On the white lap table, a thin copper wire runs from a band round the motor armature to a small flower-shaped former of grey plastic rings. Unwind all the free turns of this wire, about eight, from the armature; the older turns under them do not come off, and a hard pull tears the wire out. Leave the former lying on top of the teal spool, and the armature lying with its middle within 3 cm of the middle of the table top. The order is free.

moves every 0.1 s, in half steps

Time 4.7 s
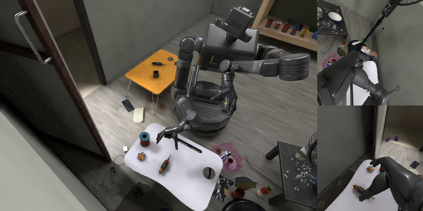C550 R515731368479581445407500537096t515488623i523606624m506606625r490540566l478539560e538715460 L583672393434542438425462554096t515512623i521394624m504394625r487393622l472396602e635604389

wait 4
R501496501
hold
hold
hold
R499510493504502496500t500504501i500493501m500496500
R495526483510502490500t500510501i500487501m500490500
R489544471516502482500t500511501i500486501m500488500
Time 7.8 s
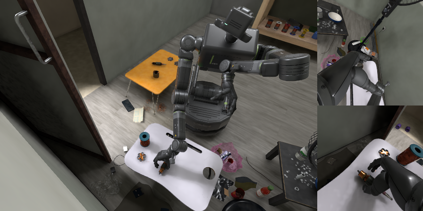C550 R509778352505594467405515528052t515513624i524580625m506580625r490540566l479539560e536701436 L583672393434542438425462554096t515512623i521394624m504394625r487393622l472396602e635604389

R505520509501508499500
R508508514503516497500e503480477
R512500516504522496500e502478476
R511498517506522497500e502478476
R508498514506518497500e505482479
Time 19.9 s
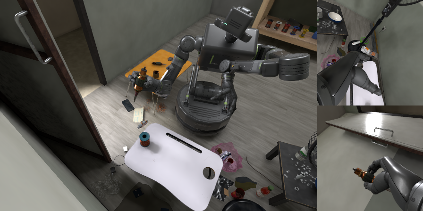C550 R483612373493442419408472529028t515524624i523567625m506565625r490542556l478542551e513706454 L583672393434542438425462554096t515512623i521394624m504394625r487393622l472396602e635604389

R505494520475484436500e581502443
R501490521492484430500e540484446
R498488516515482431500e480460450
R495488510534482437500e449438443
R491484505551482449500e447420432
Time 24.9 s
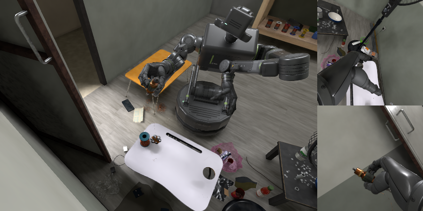C550 R495610366496505400411455502028t514524624i523567625m506565625r490542556l478542551e496687446 L583672393434542438425462554096t515512623i521394624m504394625r487393622l472396602e635604389

R534508504430482528500e562600562
R531508509426482512500
R528508512428482491500e666590489
R525510512437482474500e676562468
R521506510447482456500e659532462
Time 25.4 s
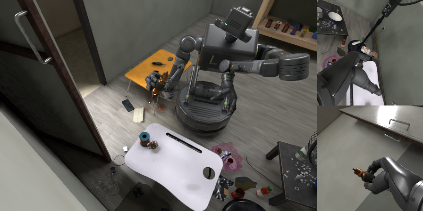C550 R502611368508452413412456517028t514524624i523567625m506565625r490542556l478542551e523708451 L583672393434542438425462554096t515512623i521394624m504394625r487393622l472396602e635604389

R515502513460482444500e621508465
R508496517476482434500e559494472
R502494520493482429500e502484470
R497490514515482431500e453466459
R496488507534482437500e429444443
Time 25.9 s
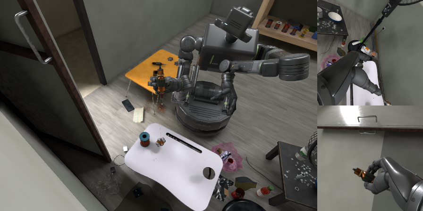C550 R502611372489439421401508508028t514524624i523567625m506565626r490542556l478542551e535707444 L583672393434542438425462554096t515512623i521394624m504394625r487393622l472396602e634604389

R496484501554480452500e407418431
R494484497565480466500e397398429
R490484493573482486500e405390438
R492484486575482503500e428392447
R496482482570482524500e441410467
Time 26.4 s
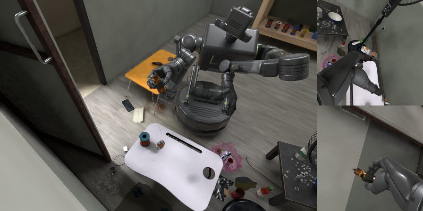C550 R500611369492488401404528505028t514524624i523567625m506566626r490542556l478542551e514685429 L583672393434541438425462554096t515512623i521394624m504394625r487393622l472396602e635604389

R503484477561482541500e444430484
R509486475545482556500e443460510
R516488474529482566500e444486528
R523490478507482571500e446516551
R529496484490482573500
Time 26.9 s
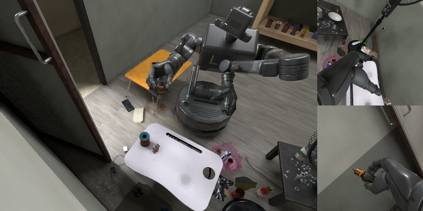C550 R503610363501521402401483495028t514524624i523567625m506566626r490542556l478542551e501675431 L583672393434542438425462554096t515512623i521394624m504394625r487393622l472396602e634604389

R529502489469482566500
R528504495453482555500
R525506503437482538500e505590589
R525506509429482524500e548600568
R521508513425484502500e598604537
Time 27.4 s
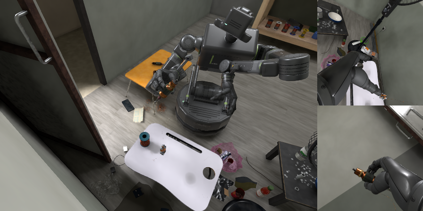C550 R508610362511485402417445499028t514524624i523567625m506565626r490542556l478542551e498693451 L583672393434542438425462554096t515512623i521394624m504394625r487393622l472396602e635604389

R518508516427484484500e653602504
R514510517436484464500e663576483
R511508517447484453500e656548473
R507502513467488462500e605522477
R503496509484494480500e554508487
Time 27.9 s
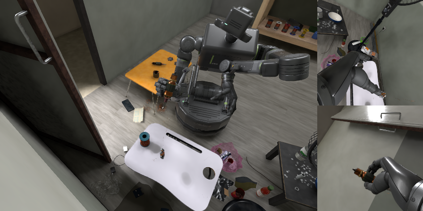C550 R511612366511439421405470510028t514524624i523567625m506565626r490542556l478542551e531709449 L583672393434542438425462554096t515512623i521394624m504394625r487393622l472396602e635604389

hold
hold
hold
hold
R504494502
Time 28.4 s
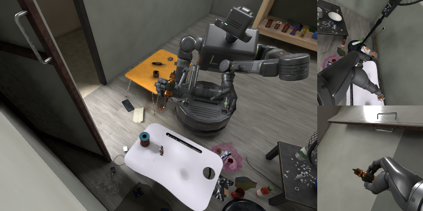C550 R511611366510438423404472510028t514524624i523567625m506565626r490542556l478542551e532709449 L583672393434542438425462554096t515512623i521394624m504394625r487393622l472396602e635604389

hold
hold
hold
R503490509498492474500
R501484516497486448500e533488471
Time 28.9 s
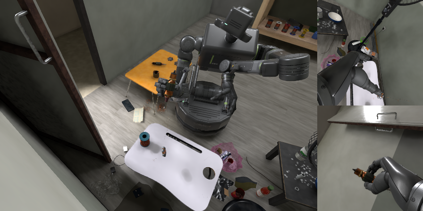C550 R511611367508437423403476509028t514524624i523567625m506565626r490542556l478542551e533709448 L583672393434542438425462554096t515512623i521394624m504394625r487393622l472396602e635604389

R499476520506482431500e507472455
R495476515522482433500t506534488e462452442
R493474510541480442500e431428427
R491472503556480455500e413400417
R493468498569480474500e393374422
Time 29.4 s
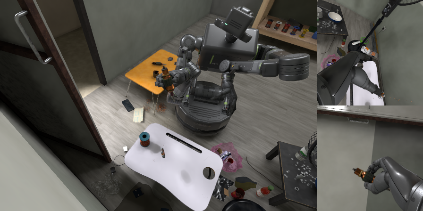C550 R508607369491455411403526497028t514524624i523567625m506565626r490542556l478542551e526696434 L583672393434542438425462554096t515512623i521394624m504394625r487393622l472396602e634604389

R492468494574480491500e400364435
R490468490572482512500e426378451
R495468486567480527500e456398462
R503468480555480544500e462424481
R510468479541480558500e456446500
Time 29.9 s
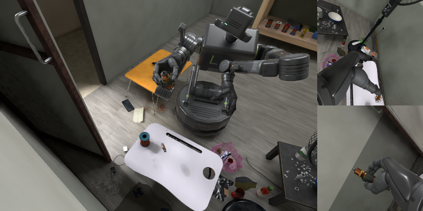C550 R508603365506509401402517495028t514524624i523567625m506566626r490542556l478542551e510669422 L583672393434542438425462554096t515512623i521394624m504394625r487393622l472396602e634604389

R517472481522482567500e449478521
R522478482504482571500e448506535
R527480488484482567500e452536551
R530484494466480563500e456560564
R531486501451480550500e470578573
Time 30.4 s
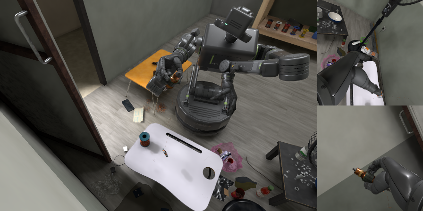C550 R512598361512515402408464483028t514524624i523567625m506565626r490542556l478542551e498670431 L583672393434542438425462554096t515512623i521394624m504394625r487393622l472396602e635604389

R531492506438480537500e491594572
R529490511429480518500e530602557
R529492514426480501500e573608533
R526492516431480480500e619602503
R522494518439480464500e638582485
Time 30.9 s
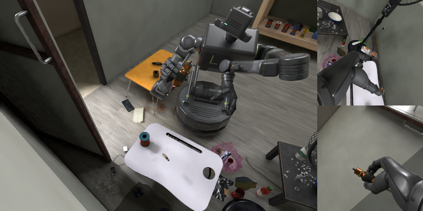C550 R519596364526465410415448496028t515524624i523567625m506565626r490542556l478542551e507693442 L583672393434542438425462554096t515512623i521394624m504394625r487393622l472396602e635604389

R515492519453480448500e624550476
R511488517466480438500e590518470
R505482520485482432500e546486462
R502480520502482429500e510460452
R497476517524482433500e476428440
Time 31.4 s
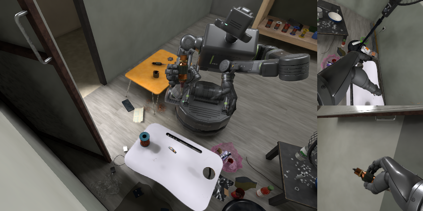C550 R520593368512436424401493490028t515524624i523567625m506565626r490542556l478542551e525696434 L583672393434542438425462554096t515512623i521394624m504394625r487393622l472396602e635604389

R494474511541480442500e455400432
R490472504556480458500e434372433
R490470498566480473500e425354444
R489470494571482493500e437356457
R492466491573482510500e453362470
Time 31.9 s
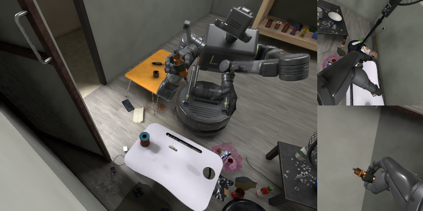C550 R517589368508471405407531483028t515524624i523567625m506565626r490542556l478542551e512668420 L583672393434541438425462554096t515512623i521394624m504394625r487393622l472396602e634604389

R498466486566482529500e456384489
R505466482555480544500e458402502
R510470479539480559500e457434513
R516472479524480569500
R523474484504482571500
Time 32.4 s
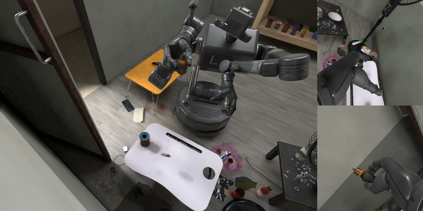C550 R519584363523518404403502477028t515524624i523567625m506565626r490542556l478542551e502647421 L583672393434542438425462554096t515512623i521394624m504394625r487393622l472396602e634604389

R527476488484482567500
R530482494464482561500
R530486499451480552500e461578548
R531490506440480535500e475598549
R531490512430480519500e498610541
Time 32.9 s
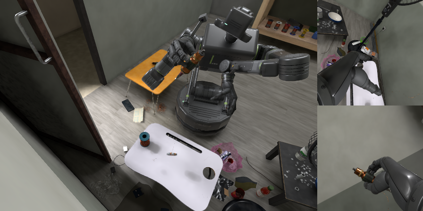C550 R525580361530504405417452472028t515524624i523567625m506565626r490542556l478542551e494658429 L583672393434542438425462554096t515512623i521394624m504394625r487393622l472396602e635604389

R528492515426480498500e538622522
R524492516430480481500
R521492519439478462500
R518494519450480453500e632588474
R511494514468486464500e594552480
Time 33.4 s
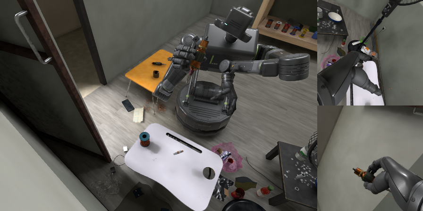C550 R530578365538451422412456484028t515524624i523567625m506565626r490542556l478542551e512684430 L583672393434542438425462554096t515512623i521394624m504394625r487393622l472396602e635604389

Rt504534487
hold
hold
hold
R503496500
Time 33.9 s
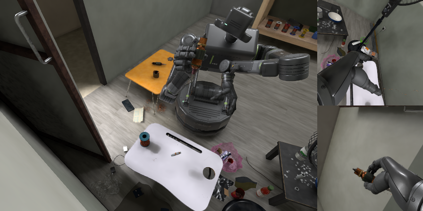C550 R530577366536444426409462485028t514524624i523567625m506565626r490542556l478542551e517686429 L583672393434542438425462554096t515512623i521394624m504394625r487393622l472396602e634604389

hold
hold
hold
hold
R504494507498494477500e524502491
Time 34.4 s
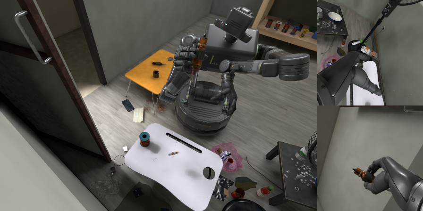C550 R530577366536444426409462485028t514524624i523567625m506565626r490542556l478542551e517686428 L583672393434542438425462554096t515512623i521394624m504394625r487393622l472396602e635604389

R505494511497488456500e542498480
R507490516503484442500e540482470
R504488516511484442500e522462465
R500484514524484447500e500436459
R497484511535484453500e484416457
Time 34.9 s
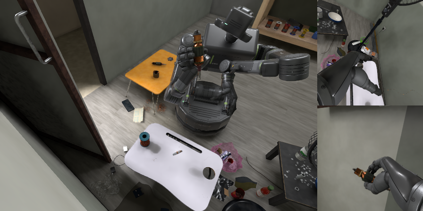C550 R530576369519437425404502473028t514524624i523567625m506565626r490542556l478542551e523680422 L583672393434541438425462554096t515512623i521394624m504394625r487393622l472396602e634604389

R494482506548484463500e467394460
R494482503554484473500e456380468
R493480498558484489500e444374482
R493480496559484502500e439376497
R495476491559484516500e443384507
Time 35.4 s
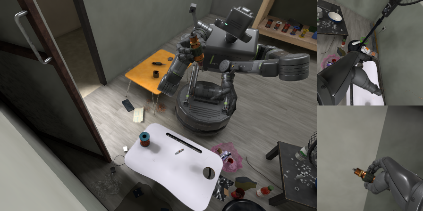C550 R528574368521470407410532470028t514524624i523567625m506565626r490542556l478542551e513652415 L583672393434542438425462554096t515512623i521394624m504394625r487393622l472396602e634604389

R499476490555484525500e460400510
R503476486546484537500e474422511
R509478483538484546500e481438512
R515478483525484553500e480456514
R519480485513484557500e477474516
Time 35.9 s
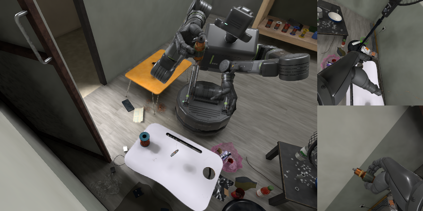C550 R529571364534513407407515468028t514524624i523567625m506566626r490542556l478542551e506633418 L583672393434541438425462554096t515512623i521394624m504394625r487393622l472396602e634604389

R522484488498484559500
R524486491487484559500
R527488496473484553500
R528490498463482546500
R530494502454484536500
